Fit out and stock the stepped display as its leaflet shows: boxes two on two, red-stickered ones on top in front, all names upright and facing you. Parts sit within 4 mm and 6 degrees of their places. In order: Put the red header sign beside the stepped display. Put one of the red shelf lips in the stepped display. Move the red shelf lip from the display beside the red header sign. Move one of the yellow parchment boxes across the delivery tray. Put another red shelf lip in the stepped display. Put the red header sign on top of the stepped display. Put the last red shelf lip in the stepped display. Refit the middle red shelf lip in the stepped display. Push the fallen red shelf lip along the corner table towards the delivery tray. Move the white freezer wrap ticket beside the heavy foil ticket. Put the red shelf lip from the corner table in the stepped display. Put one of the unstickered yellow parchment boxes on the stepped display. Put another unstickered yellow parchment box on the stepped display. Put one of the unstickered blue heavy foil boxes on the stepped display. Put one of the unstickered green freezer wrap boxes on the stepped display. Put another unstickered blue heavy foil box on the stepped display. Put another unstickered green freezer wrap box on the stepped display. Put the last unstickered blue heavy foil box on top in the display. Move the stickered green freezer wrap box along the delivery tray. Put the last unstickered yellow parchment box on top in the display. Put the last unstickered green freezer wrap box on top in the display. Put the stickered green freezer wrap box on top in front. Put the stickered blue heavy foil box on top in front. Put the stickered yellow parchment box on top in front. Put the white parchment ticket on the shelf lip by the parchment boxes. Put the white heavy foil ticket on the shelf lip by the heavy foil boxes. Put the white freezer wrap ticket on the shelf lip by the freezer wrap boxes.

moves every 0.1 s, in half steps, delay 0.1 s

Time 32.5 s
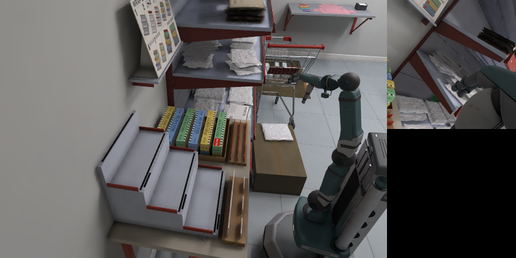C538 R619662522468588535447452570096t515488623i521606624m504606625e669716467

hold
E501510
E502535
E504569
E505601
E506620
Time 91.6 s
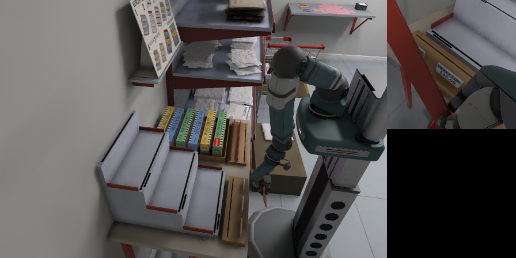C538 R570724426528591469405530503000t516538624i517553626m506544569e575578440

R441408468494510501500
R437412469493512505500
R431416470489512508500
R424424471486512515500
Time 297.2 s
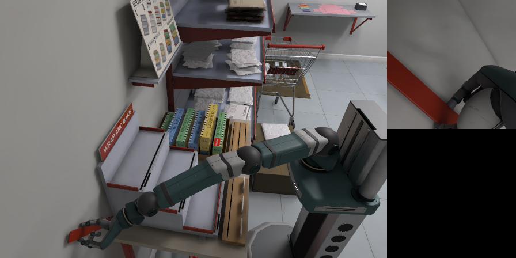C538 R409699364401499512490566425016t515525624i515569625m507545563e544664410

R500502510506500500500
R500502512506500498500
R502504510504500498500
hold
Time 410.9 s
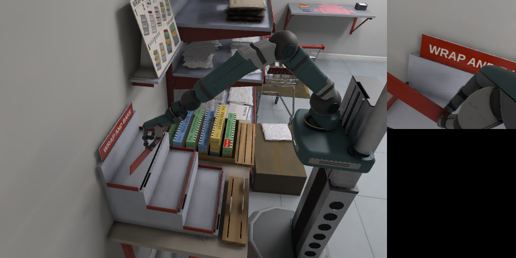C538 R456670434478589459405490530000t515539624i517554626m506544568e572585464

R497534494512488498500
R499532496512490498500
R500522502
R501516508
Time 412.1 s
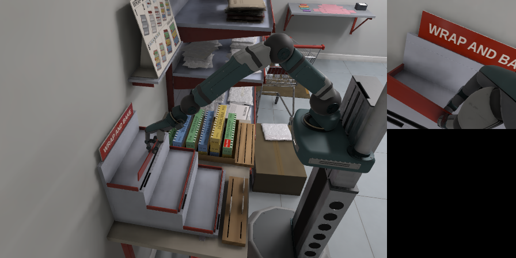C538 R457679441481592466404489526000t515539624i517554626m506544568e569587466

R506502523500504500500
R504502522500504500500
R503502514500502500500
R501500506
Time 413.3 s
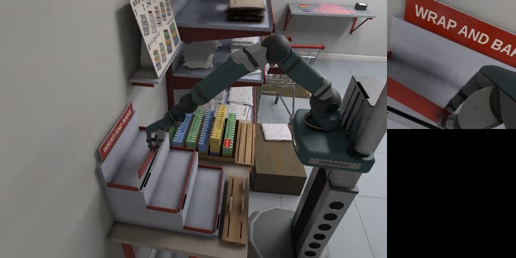C538 R457684446486594468404496529000t516539624i517554626m506544568e566590468

R500532498
R500520500
R500512500
R500508498
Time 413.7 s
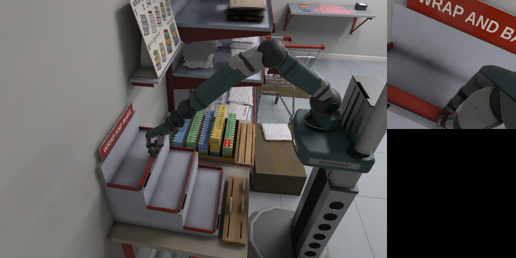C538 R457690446487594467404496529000t516539624i517554626m506544568e564593467

hold
R500502500
R502500498
hold
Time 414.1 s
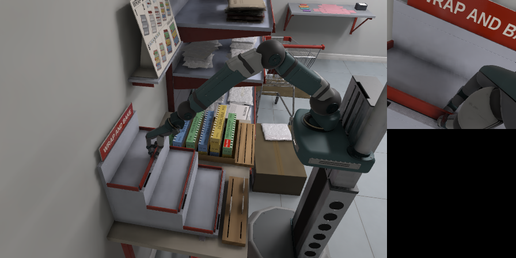C538 R457691445487594467404496529000t516539624i517554626m506544568e564593467

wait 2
Rt500503499i500498499
Rt501500500i500499500
Rt500498500i500502500
Rt500496500i500504500
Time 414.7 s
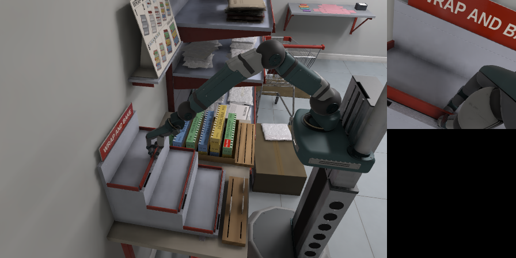C538 R457691445487593467404496529000t515538625i516555626m506544568e564593467

Rt500492500i499509500m500500502
Rt500494500
Ri499504500m500500502
Rm500500502
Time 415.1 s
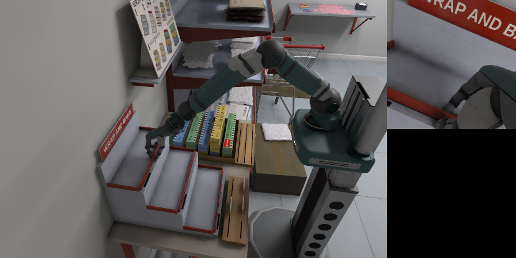C538 R457691445487593467404496529007t515531625i516563626m506544569e564593467

Rm500500502
Rm500500502
Rm500500502
Rm500500502
Rm500500502
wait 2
R500476502t500489500i500511500
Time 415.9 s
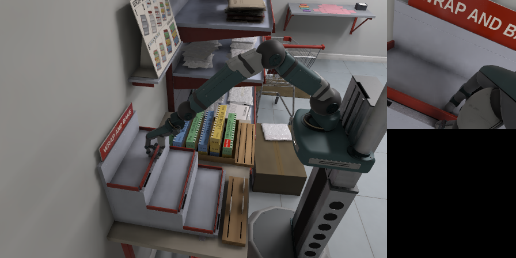C538 R457691445487593467404496529008t515531624i515563626m506544574e564593467

R503452506498504498500t500481500i500519500
R516440530490516490500
R529448558482532481500
R534464575477542476500
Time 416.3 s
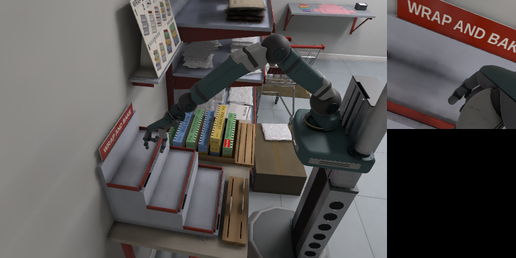C538 R460681451489592462408505539034t515513625i515581626m506544574e569587470

R535478579477546476500
R535490579477548474500
R537494578479548473500
R539496580479548475500
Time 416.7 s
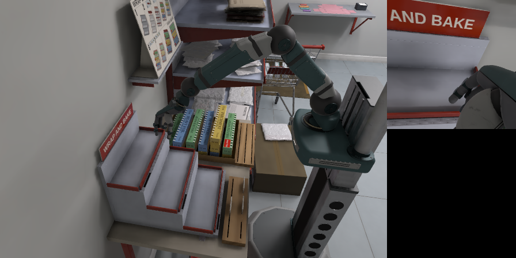C538 R468677466490587451429528565036t515512624i515582626m506544574e574582475

R539498578481550475500
R541502576481550475500
R542502573483550475500
R544504573483550477500
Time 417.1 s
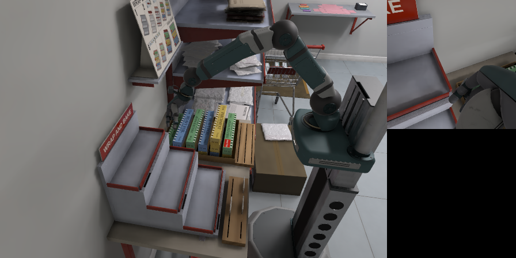C538 R476677481485582444462547579036t515512624i515582626m506544574e576580481

R544504571485552476500
R546506569487552474500
R545508567487550474500
R547510564489550476500
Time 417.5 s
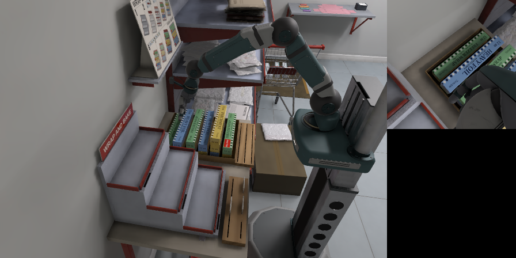C538 R485678494477579443502559581036t515512624i515582626m506544574e578580486

R548510562489552476500
R552510559491552473500
R552512557491550471500
R551514555492550471500
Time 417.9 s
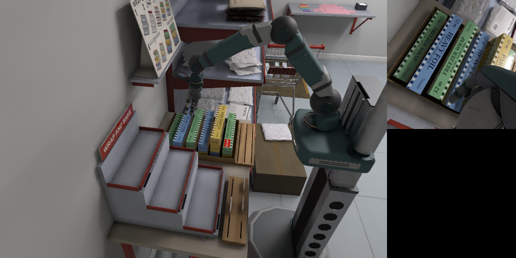C538 R495680507471580447541560569036t515512624i515582626m506544574e578581491

R551514554494550471500
R552514551496552470500
R554516547496550470500
R553518545498548470500
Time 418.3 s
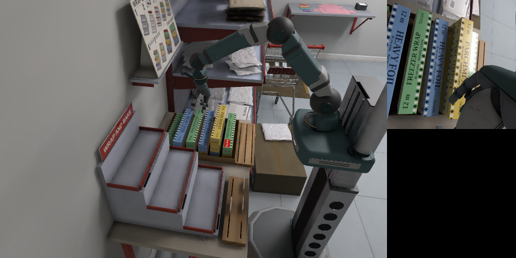C538 R506683518470585456574550546036t515512624i515582626m506544574e577583497

R553518543498548468500
R552520541500548467500
R552520539502548467500
R556524536502546465500
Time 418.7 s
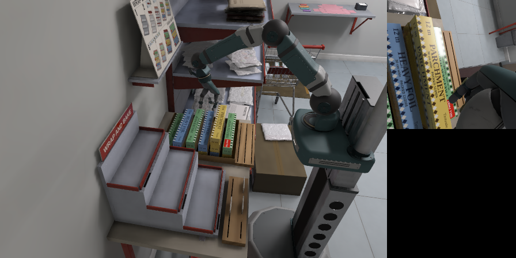C538 R518687528476591465594531516036t515512624i515582626m506544574e575588503

R556530536501546463500
R555544534503544463500
R548554530504538467500
R534556518502526477500
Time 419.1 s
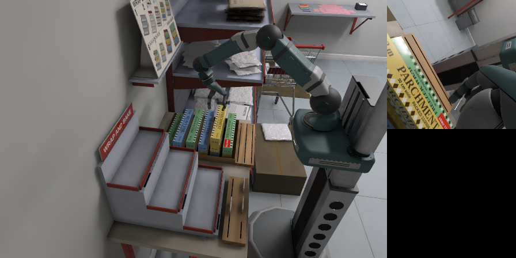C538 R530696536490595472599506485036t515512624i515582626m506544574e571596512

R518550509502514487500
R506530501501506494500
hold
R500500498
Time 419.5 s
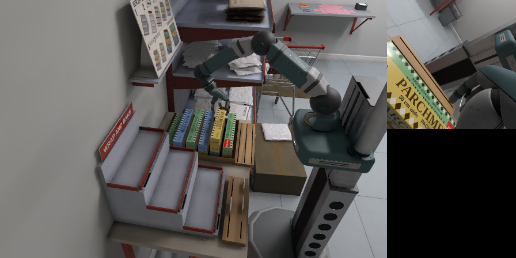C538 R533702537495596473598500479036t515512624i515582626m506544574e569601514

hold
R500502500
R498520500
R500538500
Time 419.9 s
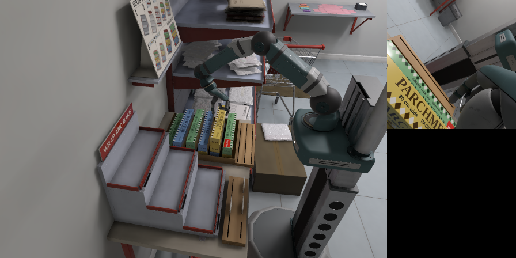C538 R533704537494596473598500479036t515512624i515582626m506544574e569602515

R500552500
R500554502
R500546500
R502534500
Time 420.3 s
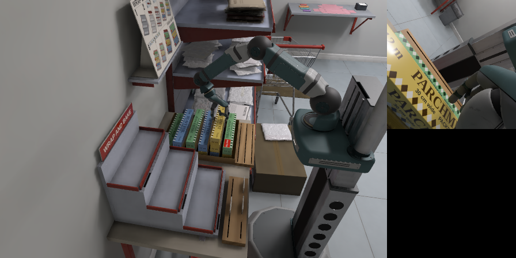C538 R533714537495596473598500479036t515512624i515582626m506544574e566608516

R500518500
R500506500
hold
hold
Rt500506500i500495500
